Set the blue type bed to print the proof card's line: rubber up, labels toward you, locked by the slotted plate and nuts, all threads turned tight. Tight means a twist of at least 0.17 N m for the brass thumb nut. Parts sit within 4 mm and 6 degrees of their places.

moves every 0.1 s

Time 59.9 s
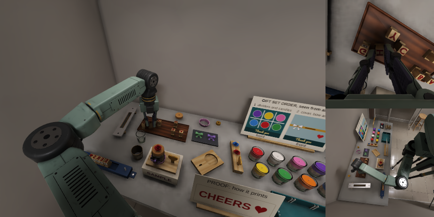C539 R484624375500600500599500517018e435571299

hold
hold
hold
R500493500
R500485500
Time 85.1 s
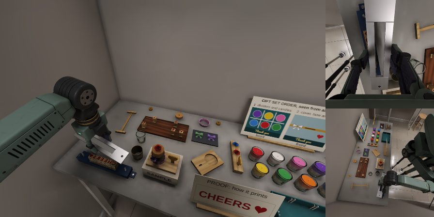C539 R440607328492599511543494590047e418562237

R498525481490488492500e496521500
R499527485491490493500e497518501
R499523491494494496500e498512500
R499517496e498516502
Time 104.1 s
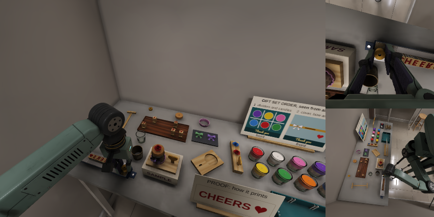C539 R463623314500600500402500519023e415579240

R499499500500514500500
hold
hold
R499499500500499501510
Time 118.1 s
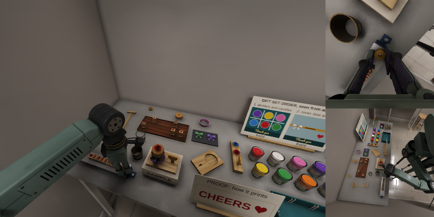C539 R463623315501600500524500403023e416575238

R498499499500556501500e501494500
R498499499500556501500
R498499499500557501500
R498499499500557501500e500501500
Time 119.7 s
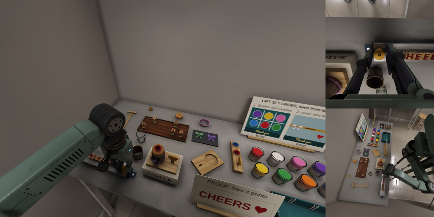C539 R463624315500600500405500530030e416579240

R500500500500496500500
R500500500500478500500
R500500500500457500500
R500500501501446500500
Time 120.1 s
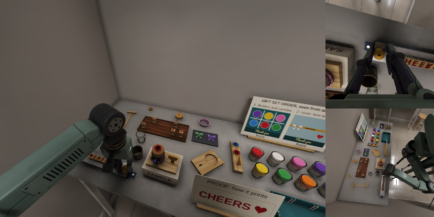C539 R463624315500600500400500510030e416577239

R500500500501444500500e502483495
R500500500500443500500
R500500500500443499500
R499500500500443499500
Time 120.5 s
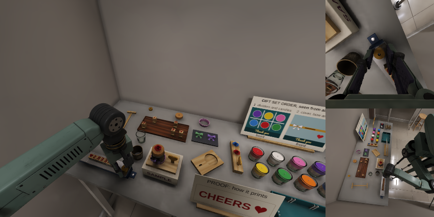C539 R463623315500600500431500428030e416570238

R500500500500443500500
R500499500500444500500
R500499500500443500500
R500500500500442500500e502489497
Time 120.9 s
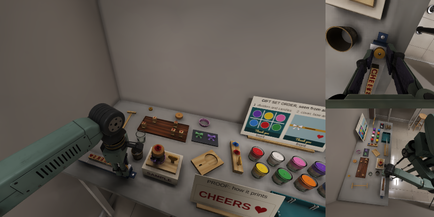C539 R463623315500600500505500400030e418563237

R500500500500443500500e501495499
R500500500500443500500e500498498
R500500500500443500500e500501500
R500500500500444500500e499504500
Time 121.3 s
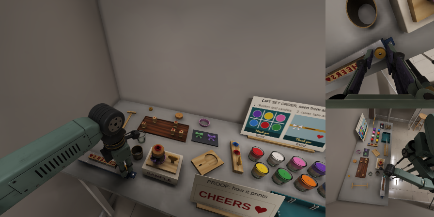C539 R463623315500600500576500435030e418562236

R500500500500443500500e499504500
R500500500500443500500e500500500
R500500500500444500500e500500500
R500500500500443500500e501499501
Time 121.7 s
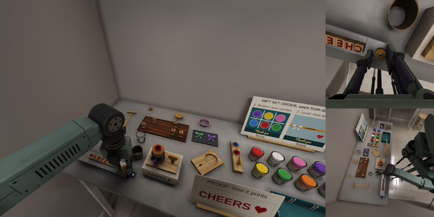C539 R463623315500600500600500499030e418563236

R500500500500443500500e501498500
R500500500500443500500e500500500
R500500500500444500500e499503500
R500500500500443500500e500503502
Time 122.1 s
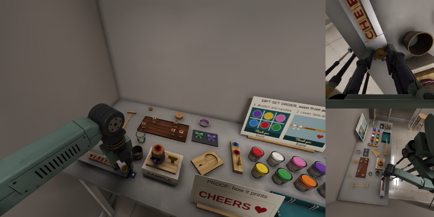C539 R463623315500600500569500573030e418563236

R500500500500444500500e500501500
R500500500500443500500e500499499
R500500500500443500500e500499500
R500500500500444500500e500498499
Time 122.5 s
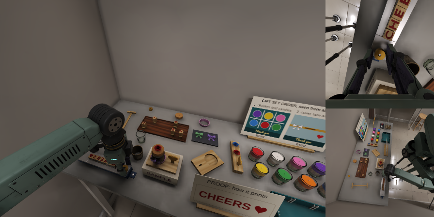C539 R463623315500600500485500599030e418563236

R500500500500447500500e500501501
R500500499500466500500
R500500500500486500500
hold
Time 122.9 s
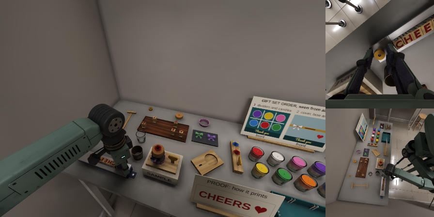C539 R463623315500600500439500579030e418563236

R500500500500500500489
hold
hold
hold
hold
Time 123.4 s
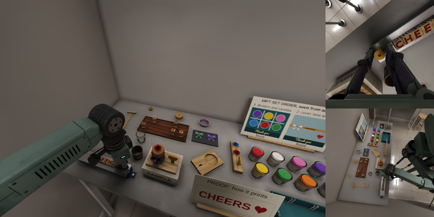C539 R463623314500600500439500579024e418563236

hold
R500500501
hold
R500500501500504500494e499505502
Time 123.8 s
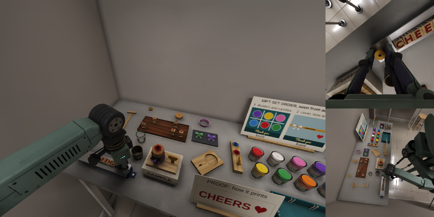C539 R463623314500600500439500579023e418563236

R500500501500523500500e498511503
R500500501500543500500
R500500501500554500500
R500500500500557500500
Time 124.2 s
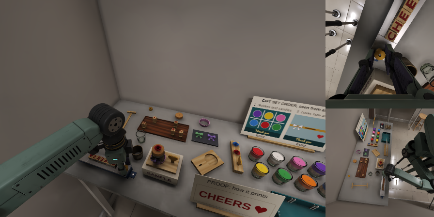C539 R463623315500600500495500600023e417567237

R500500500500557500500
R501500500500557500500e497519503
R501500499500556500500
R500500499500557500500
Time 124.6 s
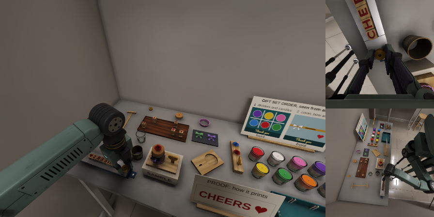C539 R463623315500600501569500573023e416574238

R500500499499557500500e500496499
R500500498499556500500
R500500498499557500500
R500500498499556500500e500495498
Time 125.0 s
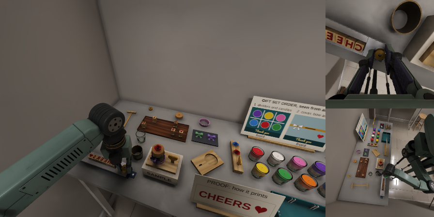C539 R463623315500600500600500499023e416576239

R499500498499557500500e501490498
R499500498500556500500
R499500498500557500500e500507501
R499500498500556501500e501494499
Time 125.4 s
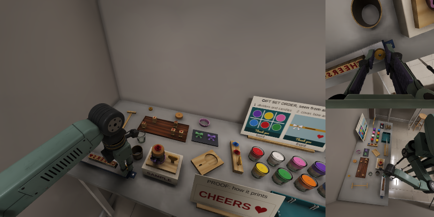C539 R464623315501600501569500427023e416575239

R498500498499556501500
R498500498499556501500
R498500499500557501500e500500499
R498499499500556501500e501491498
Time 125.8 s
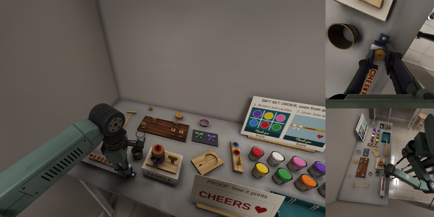C539 R464623315501600500504500400023e416575239

R498499499500556501500
R498499499500557501500
R498499499500557501500e500496498
R498499500500556501500e500493498
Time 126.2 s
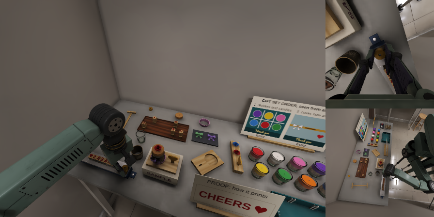C539 R464624315500600500424500435023e416575239

R498499500500555501500
R498499500500557501500
R498499500500557500500
R498499500500553500500
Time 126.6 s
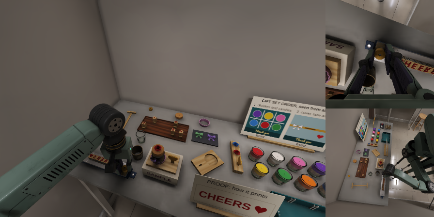C539 R463624314500600500400500510023e415579240

R498499500500534500500
hold
hold
hold
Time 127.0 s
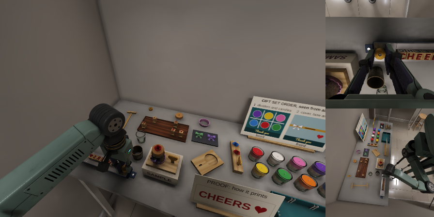C539 R463624315500600500405501531023e415581240

R499499500501500500510
R499499500501500500507
hold
hold
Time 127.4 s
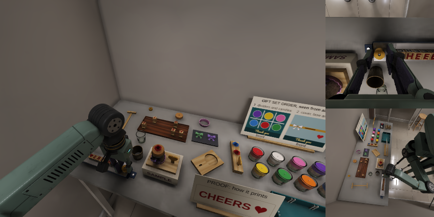C539 R463623315500600500405500531030e415581240

R500500500499487500500
R500500500499466500500
R500500500500450501500
R500500500500445501500
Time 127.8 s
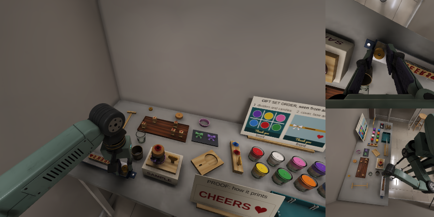C539 R463623315500600500402500480030e416578240

R500500500500444500500
R500500500500443499500e502483495
R500500500500443500500
R499500500500443500500
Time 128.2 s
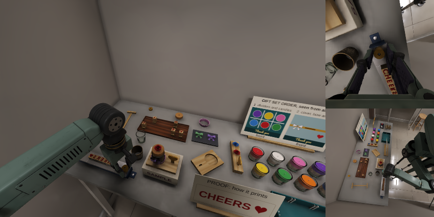C539 R463623315500600500438500421030e416571238

R500500500500443500500
R500500500500444500500
R500500500501444500500
R500500500501444500500
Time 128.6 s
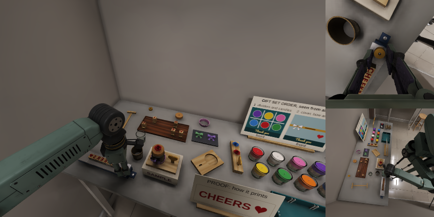C539 R463623315500600500525500403030e417564237

R500500500500443500500e502491499
R500500500500443500500e500500501
R500500500500444500500e499504500
R500500500500444500500e500502501
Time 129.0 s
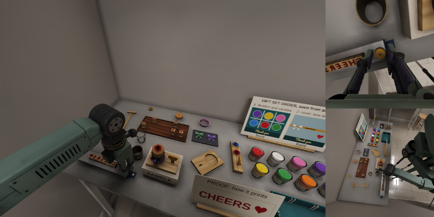C539 R463624315500600500581500442030e418562236

R500500500500442500500e500500500
R500499500500444500500e499503500
R500500500500445500500
R500500500500444500500e501498501
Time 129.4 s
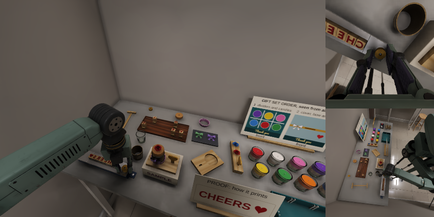C539 R463623315500600500595500530030e418562236

R500500500500443500500e500502501
R500500500500444500500e499505501
R500500500500443500500e500501501
R500500500500443500500e500500500
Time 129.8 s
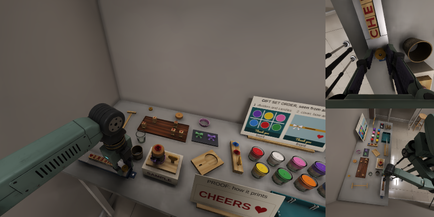C539 R463623315500600500544500590030e418563236

R500500500500443500500e500500500
R500500500500444500500e500499499
R500500500500444500500e500499500
R500500500500444500500e500500500
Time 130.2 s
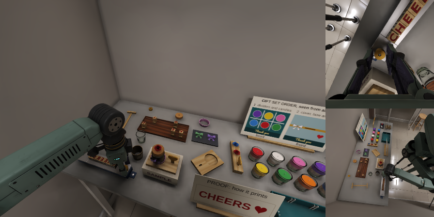C539 R463623315500600500465500594030e418563236

R500500500500456500500e500501500
R500500500500477500500
hold
hold
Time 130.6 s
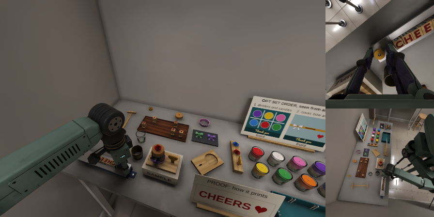C539 R463623315500600500439500579030e418562236

R500500500500500500470
hold
hold
hold
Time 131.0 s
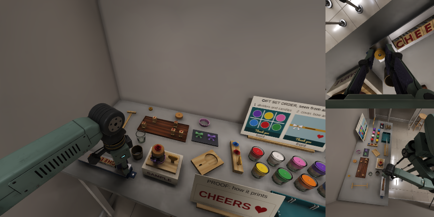C539 R463623315500600500439500579024e418562236

hold
hold
hold
hold
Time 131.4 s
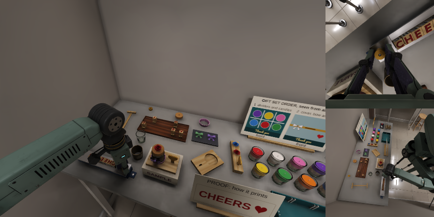C539 R463623315500600500438500579023e418562236

R500500501500512500500
R500500501500533500500
R500500500500549500500
R500500500500555500500
